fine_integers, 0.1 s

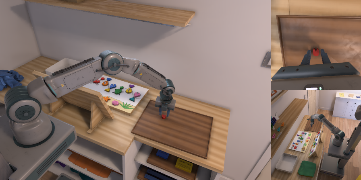R 606 -418 36, 14 1 -99, 15 -99 1, 34. Base. Camera -266 -629 861, 73 34 -59, 44 -90 2
60572,-41774,3616,-31216,-2442,-2209,3379,0,0,0

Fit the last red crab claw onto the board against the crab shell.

60580,-41819,2737,-31228,-2430,-2227,3379,7,0,-3
